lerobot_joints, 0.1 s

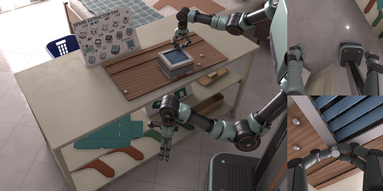R joints 30 30 56 26 -90 -26, 539 -497 116, 0 1 -100, 98 18 0, 12, tips 0 -16 129, 12 13 130, -12 13 130. L joints 21 14 94 15 -115 91, 512 317 193, 0 0 -100, 0 -100 0, 126, tips 0 75 145, 12 -74 147, -12 -74 147. Torso joints 853. Base. Camera 450 1027 1214, 15 -68 -71, -98 -20 -2
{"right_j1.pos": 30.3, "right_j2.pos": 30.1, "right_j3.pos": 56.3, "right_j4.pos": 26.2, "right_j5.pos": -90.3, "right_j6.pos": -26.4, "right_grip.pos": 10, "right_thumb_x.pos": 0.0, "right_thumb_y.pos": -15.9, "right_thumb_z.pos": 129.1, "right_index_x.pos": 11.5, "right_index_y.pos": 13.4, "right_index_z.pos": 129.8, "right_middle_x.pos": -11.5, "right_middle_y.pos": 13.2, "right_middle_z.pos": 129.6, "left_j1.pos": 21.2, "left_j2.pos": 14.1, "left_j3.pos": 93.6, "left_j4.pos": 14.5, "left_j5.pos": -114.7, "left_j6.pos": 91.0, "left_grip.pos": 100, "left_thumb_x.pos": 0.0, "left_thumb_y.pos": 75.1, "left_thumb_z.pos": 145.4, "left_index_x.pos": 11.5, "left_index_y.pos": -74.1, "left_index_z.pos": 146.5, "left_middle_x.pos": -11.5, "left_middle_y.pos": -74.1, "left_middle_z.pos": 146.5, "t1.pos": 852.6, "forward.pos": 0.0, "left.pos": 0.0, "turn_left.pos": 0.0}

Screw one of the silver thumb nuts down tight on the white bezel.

{"right_j1.pos": 30.2, "right_j2.pos": 30.1, "right_j3.pos": 56.6, "right_j4.pos": 26.3, "right_j5.pos": -90.2, "right_j6.pos": 0.2, "right_grip.pos": 0, "right_thumb_x.pos": 0.0, "right_thumb_y.pos": -10.5, "right_thumb_z.pos": 126.5, "right_index_x.pos": 11.5, "right_index_y.pos": 9.0, "right_index_z.pos": 127.6, "right_middle_x.pos": -11.5, "right_middle_y.pos": 9.3, "right_middle_z.pos": 127.5, "left_j1.pos": 21.2, "left_j2.pos": 14.1, "left_j3.pos": 93.6, "left_j4.pos": 14.6, "left_j5.pos": -114.6, "left_j6.pos": 91.0, "left_grip.pos": 100, "left_thumb_x.pos": 0.0, "left_thumb_y.pos": 75.2, "left_thumb_z.pos": 145.4, "left_index_x.pos": 11.5, "left_index_y.pos": -74.1, "left_index_z.pos": 146.5, "left_middle_x.pos": -11.5, "left_middle_y.pos": -74.1, "left_middle_z.pos": 146.5, "t1.pos": 852.6, "forward.pos": -0.1, "left.pos": 0.0, "turn_left.pos": 0.0}
